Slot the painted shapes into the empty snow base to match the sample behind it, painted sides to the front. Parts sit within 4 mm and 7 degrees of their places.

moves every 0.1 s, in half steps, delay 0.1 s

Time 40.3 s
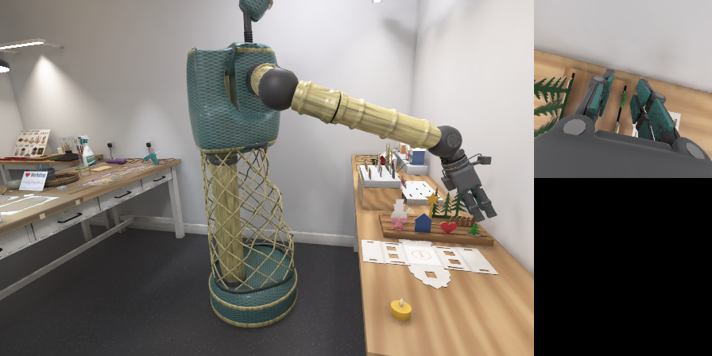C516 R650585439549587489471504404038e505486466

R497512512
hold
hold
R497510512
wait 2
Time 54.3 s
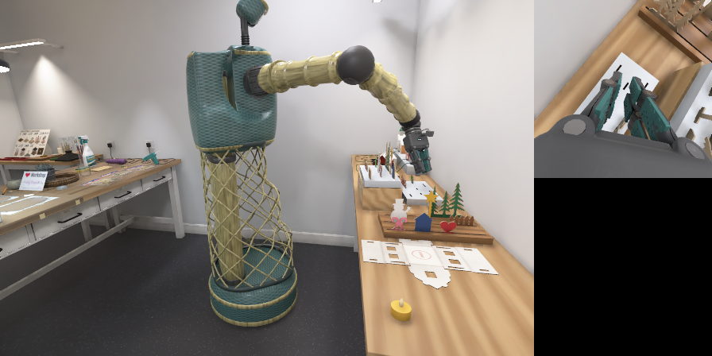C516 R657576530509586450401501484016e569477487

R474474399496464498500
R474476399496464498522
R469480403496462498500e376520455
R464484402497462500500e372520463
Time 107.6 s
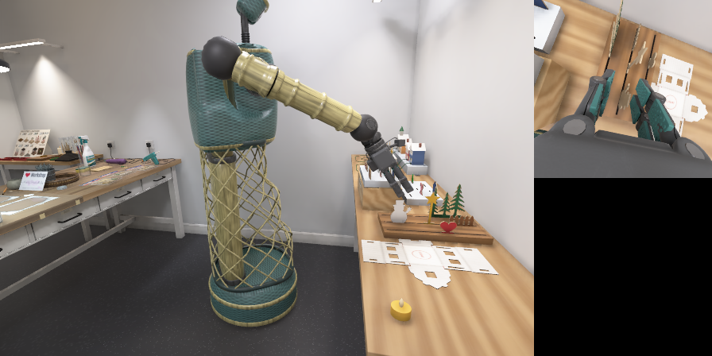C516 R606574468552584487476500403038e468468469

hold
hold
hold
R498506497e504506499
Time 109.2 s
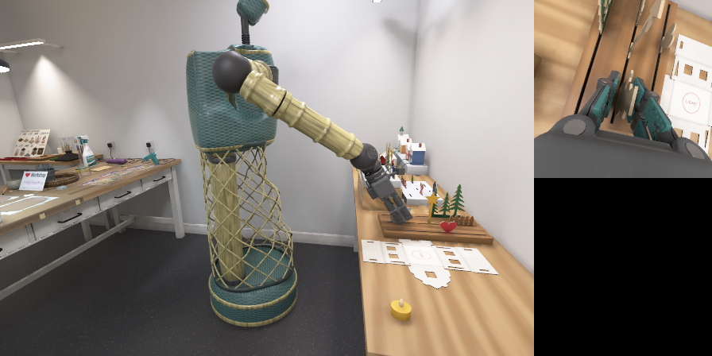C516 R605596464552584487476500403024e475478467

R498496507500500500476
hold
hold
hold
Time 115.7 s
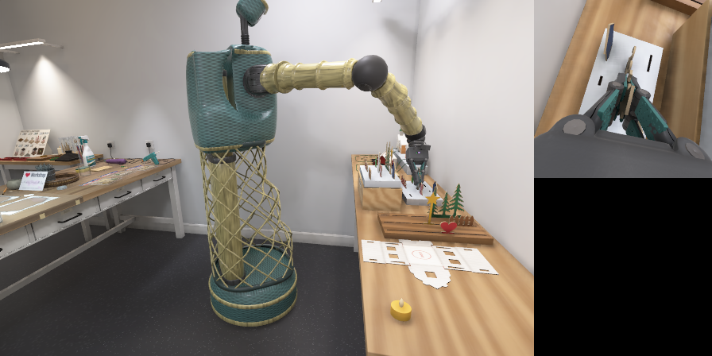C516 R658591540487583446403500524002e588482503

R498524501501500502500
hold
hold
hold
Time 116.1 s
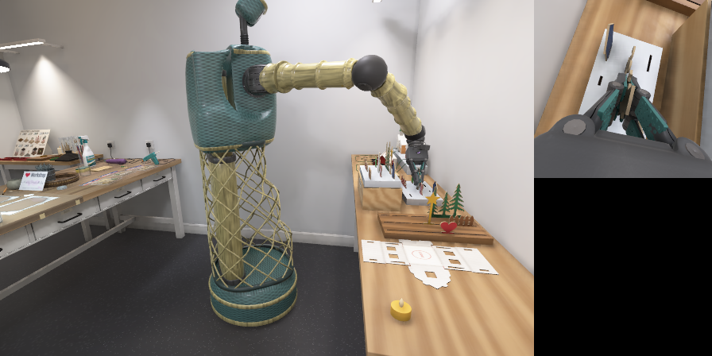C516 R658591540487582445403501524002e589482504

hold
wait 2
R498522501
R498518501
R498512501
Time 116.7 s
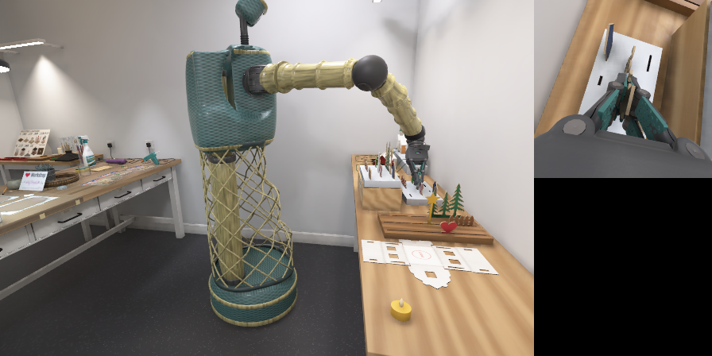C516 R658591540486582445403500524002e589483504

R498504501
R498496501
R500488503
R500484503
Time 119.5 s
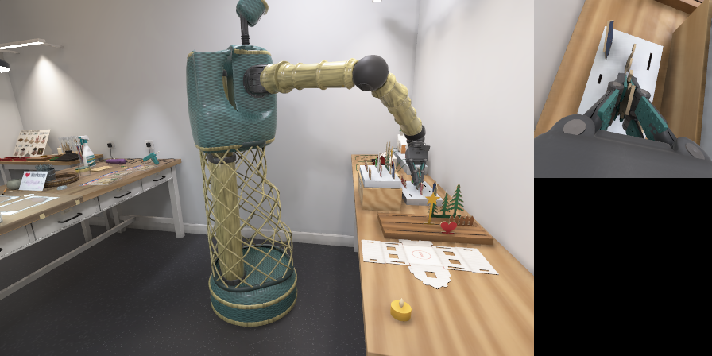C516 R658592541486583446403500524002e589482503

R498508501
hold
hold
R498500501500500500510
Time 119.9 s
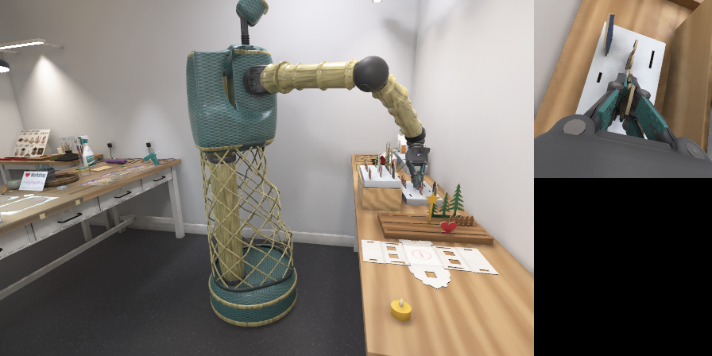C516 R658594541486583447403499524002e589483504

hold
hold
hold
R498492501
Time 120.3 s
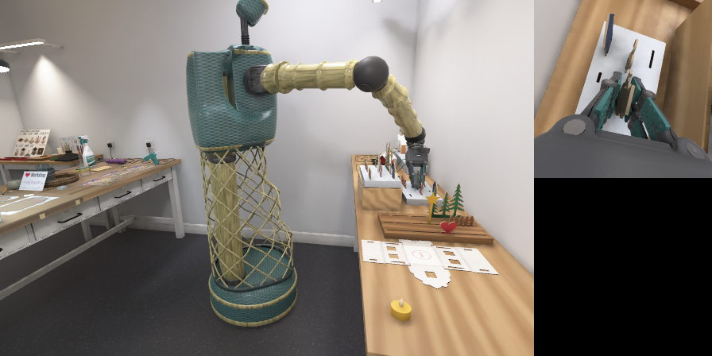C516 R658594541486583447403499524016e589483504

R498482501
R499464498500498500500
R498442494500496500500
R498424487499492498500
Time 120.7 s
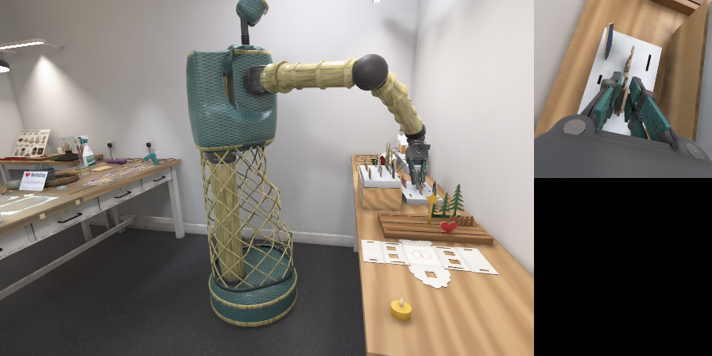C516 R658589541486583447403499523016e588482503

R494414479497486500500e457482462
R492418469498478501500e449486456
R490434457498472501500
R488454451500468500500
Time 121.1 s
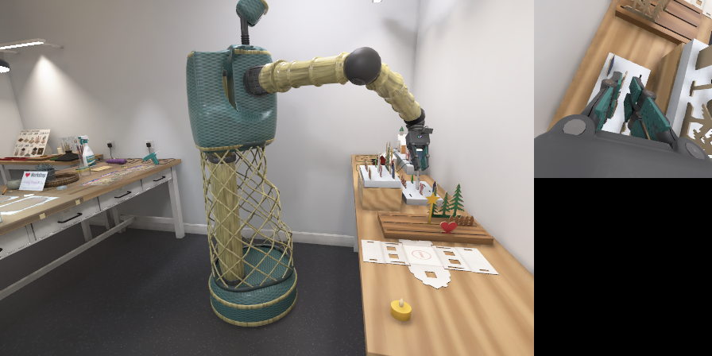C516 R657572535494583445401499510016e579477495

R488472447500466500500
R488484444497464500500
R488490444497462500500
R488492444499460498500
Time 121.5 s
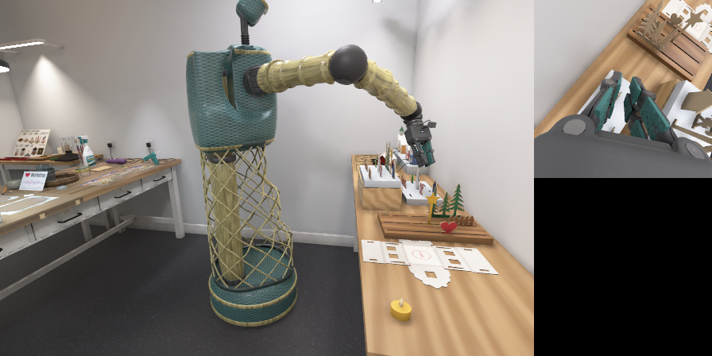C516 R655566523508583445401500484016e565477484

R487492442499460498500
R485490444499462498500
R488490444500462500500
R488492444500462500522
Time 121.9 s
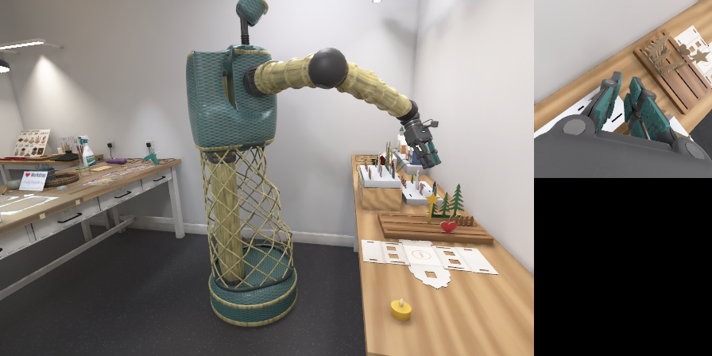C516 R653565511524583450410500456016e547479475

R487492442499462498500
R485490444499460498500
R485490446499460498500
R485490446499462498500
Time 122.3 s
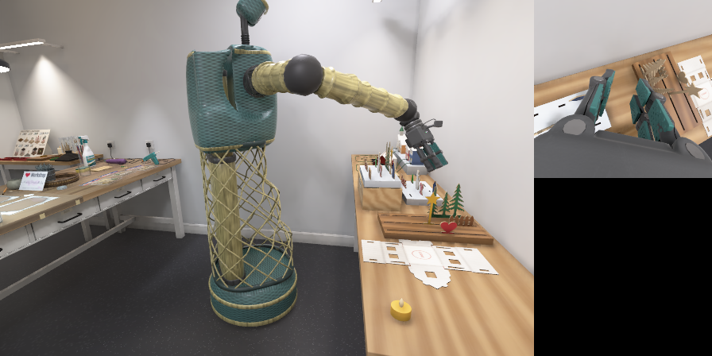C516 R650564498538583459427500432038e527483469

R486490448499462498500
R486490448499462498500e423504491
R486492448499462498500
R484494449500462500500
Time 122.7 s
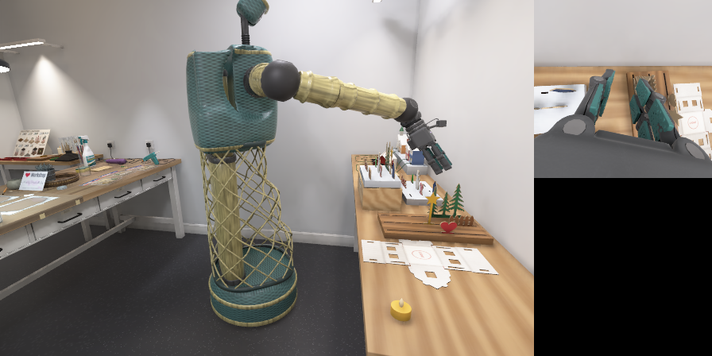C516 R648562485549583471449500414038e510486466

R486498455500464500500
R488502464499470498500
R491506474499478498500
R493506488499486498500
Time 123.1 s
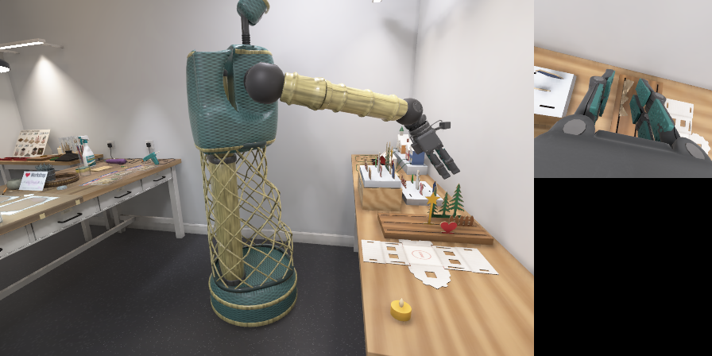C516 R646563475554582484472501404038e498486466

R496504498
R495502504500498500500
hold
R497498510
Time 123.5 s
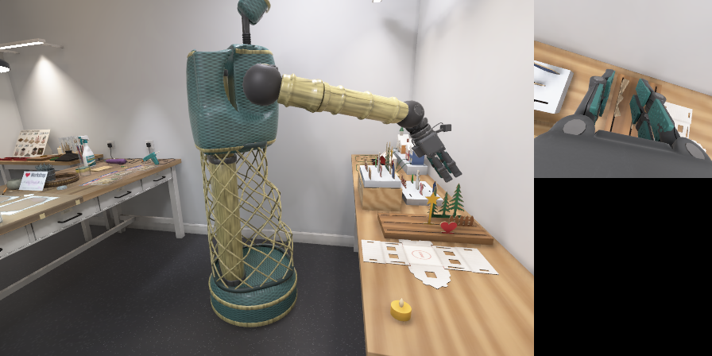C516 R645564473555582487476501403038e496486466

hold
hold
hold
hold
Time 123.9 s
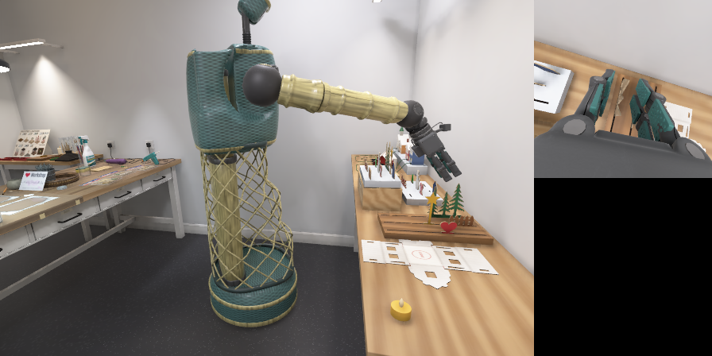C516 R645564473556582487476501403038e495486466

R500502510
R500504513
hold
R499502506
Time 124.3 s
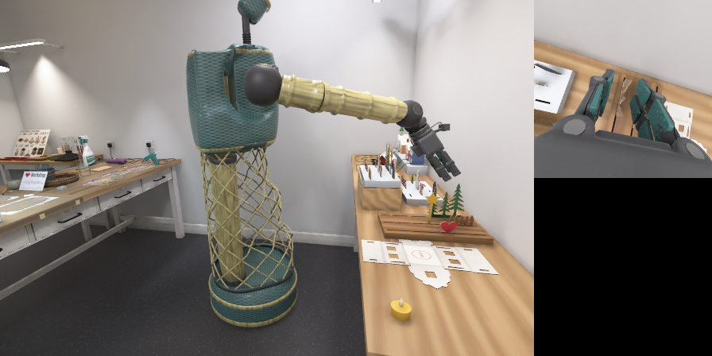C516 R645564474556582487476501403038e495486466

hold
hold
hold
hold
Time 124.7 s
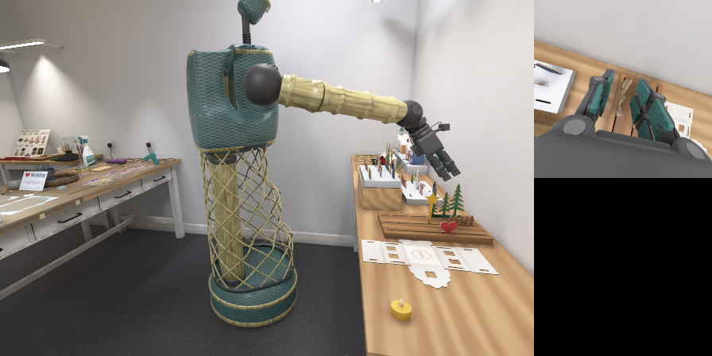C516 R645564474556582487476501403038e495486466

hold
hold
hold
R498508497498498501500
R498516491498498501494
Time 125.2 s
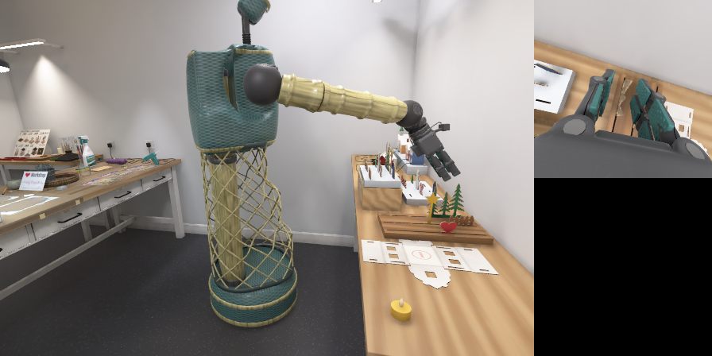C516 R645564474556582487476501403038e496486466

R499532486500498500500
R499546486
R498560491
R499566498500500500494
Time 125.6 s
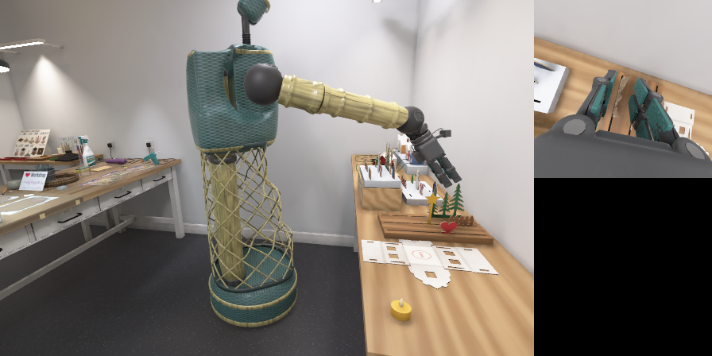C516 R645570471556582487477500403032e497486466

R500566503
R499562506
R498558504
R499550506
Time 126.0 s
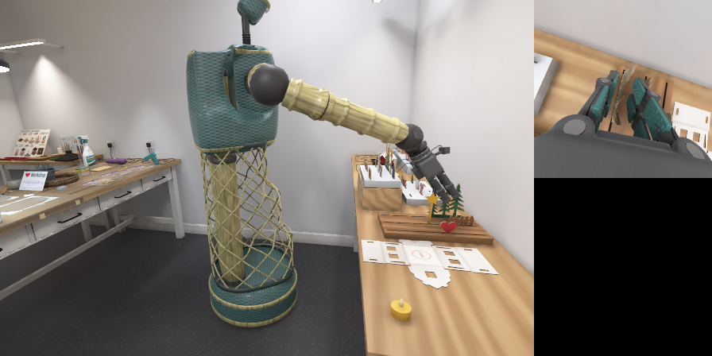C516 R645584470556582487477500403026e501487466

R499538506
R498524507e538488501
R495512506e531490502
hold
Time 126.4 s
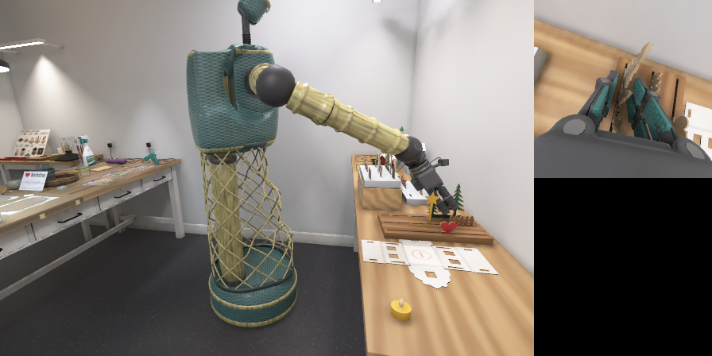C516 R645593470556582487477500403026e505487466

R499500508
hold
R499500508501498502474
hold
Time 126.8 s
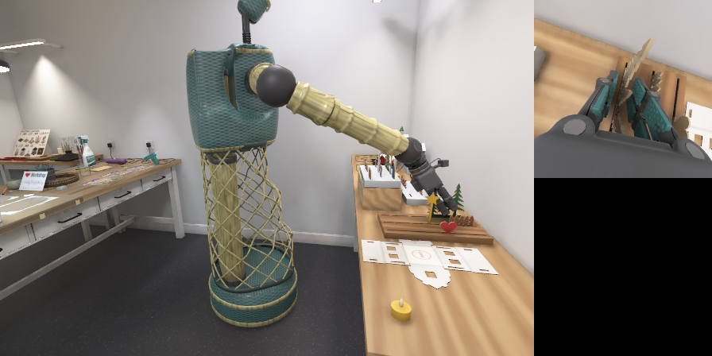C516 R645593470556582487477500403026e505487466

hold
R496502508500500500500
hold
hold
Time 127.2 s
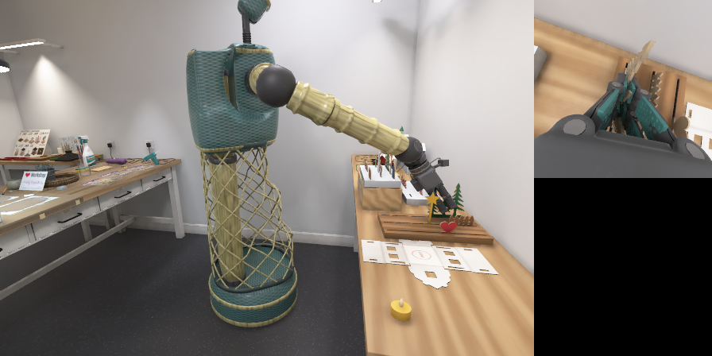C516 R645593470556582488478500403003e504487466

hold
hold
R498504507
R498506507
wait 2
R498496507
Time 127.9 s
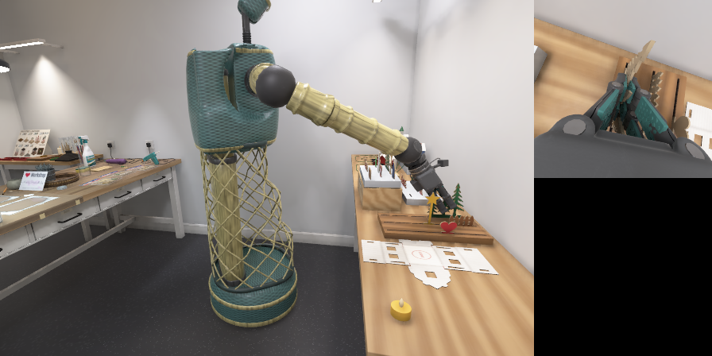C516 R645593470556582487478500403003e504487466

R499482506
R504466509501506502500
R509456516501512502500
R519450528500518500500
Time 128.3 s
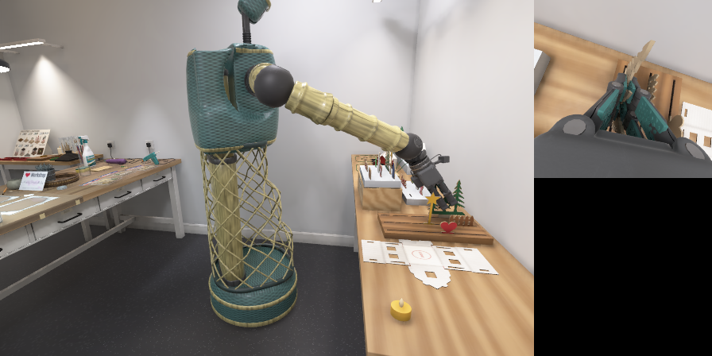C516 R646587470555582486475501403003e503487466

R522450543498526501500
R526456561498532501500
R526466571500536500500
R526472578500538500500
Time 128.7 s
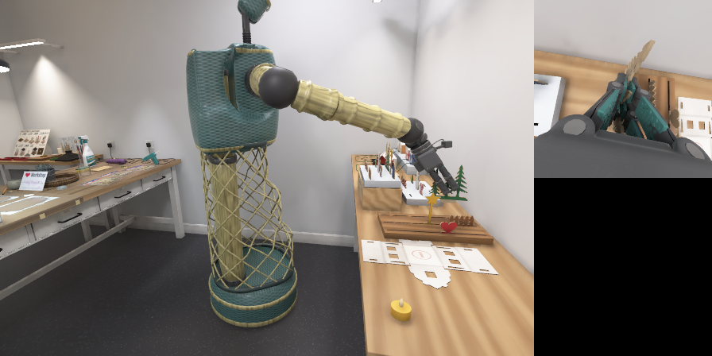C516 R650577478552582476459500409003e508488466

R525474579500538503500
R523476578500538503500
R523478578501538502500
R525476576500538500500
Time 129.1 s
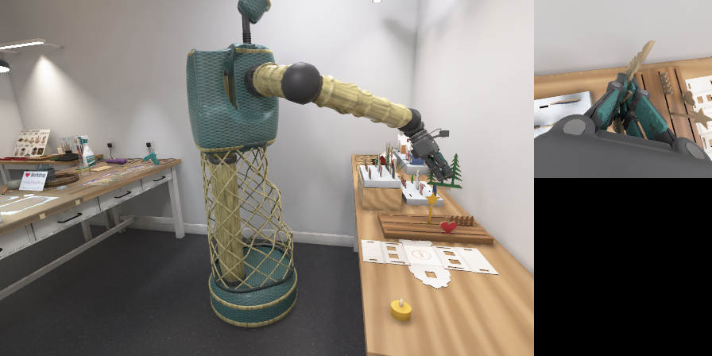C516 R655571494543582462435500424003e525485469

R525476576498540501500
R525478576500540503500
R524480575501538502500
R524482575501538502500
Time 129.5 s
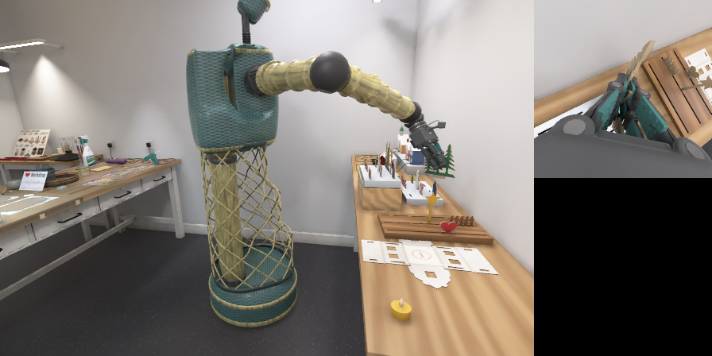C516 R660565510531582451415500447003e548479476

R522486573501538502500e594480549
R524498572500538500500e591484554
R522512573500538500500e589492558
R524524572501538502500
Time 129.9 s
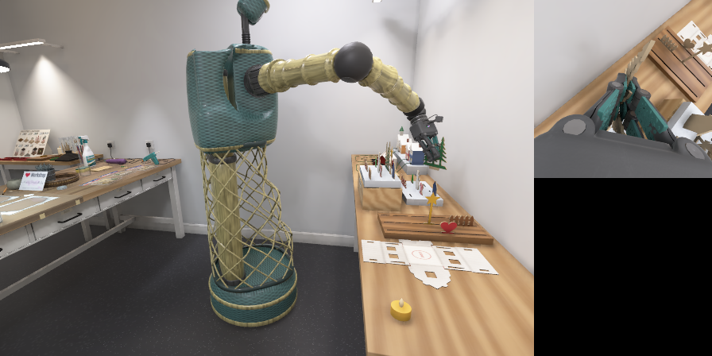C516 R665562528514581443403500476003e574472491

R523540568501538502500
R524558565500538500500
R522568563502536499500
R521570554503532500500
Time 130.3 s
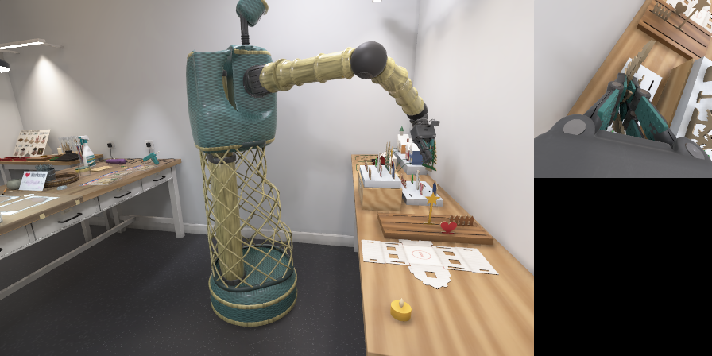C516 R669569543498581441400499502003e588473503

R516562548503528500500
R510546540502518499500
R504532529499510498500
R499518516
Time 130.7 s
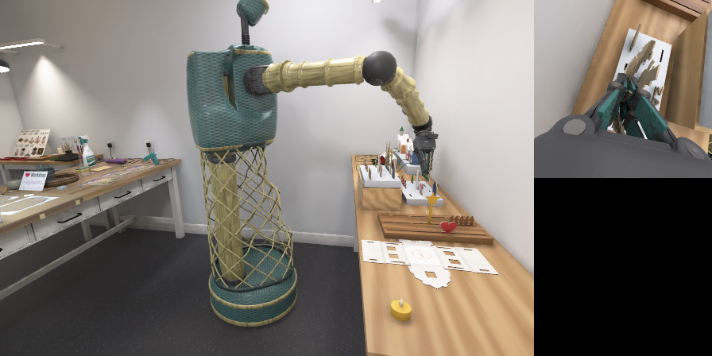C516 R673583553486581444402499522003e600478517

R499508506500502500500
R500504500
hold
hold
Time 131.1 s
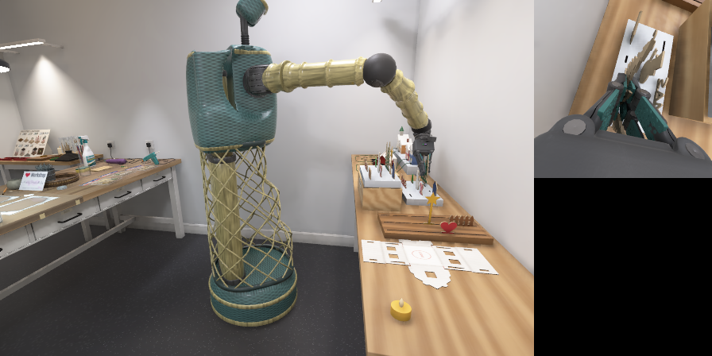C516 R673586555485581444403499524003e602479519

hold
hold
hold
R499498498
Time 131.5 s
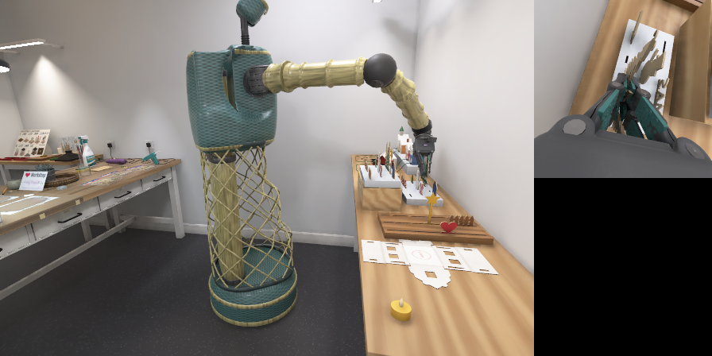C516 R673586555485581444403499524003e602479519

R499496496
hold
hold
R498496501
